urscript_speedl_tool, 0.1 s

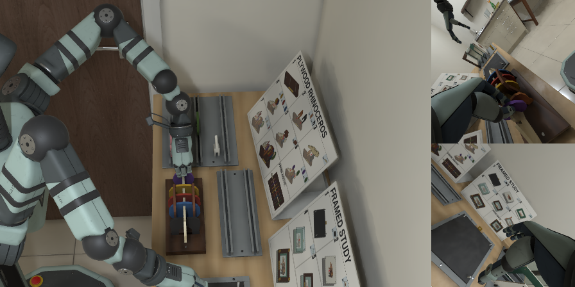R -63 1264 658, 0 100 0, 100 0 7, 81, tips 13 -10 103, 18 89 104, 3 90 105, -11 90 102. L -84 1404 1092, 2 100 -2, -12 2 99, 1, tips 13 -28 105, 14 -46 106, 6 -37 58, -8 -35 51. Base. Camera 1522, 1 76 65, 100 -1 0

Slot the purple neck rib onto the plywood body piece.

speedl(in_tool([0.000, 0.000, 0.000, 0.00, 0.00, 0.00]), a=5) # right
rq_move(0) # right
set_thumb([0.000, 0.000, 0.000]) # right
set_index([0.000, 0.000, 0.000]) # right
set_middle([0.000, 0.000, 0.000]) # right
set_ring([0.000, 0.000, 0.000]) # right
speedl(in_tool([0.000, 0.000, 0.000, 0.00, 0.00, 0.00]), a=5) # left
rq_move(229) # left
set_thumb([-0.004, 0.016, 0.000]) # left
set_index([-0.005, -0.038, 0.000]) # left
set_middle([0.000, 0.000, 0.000]) # left
set_ring([0.000, 0.005, 0.010]) # left
set_base([0.000, 0.000, 0.00])
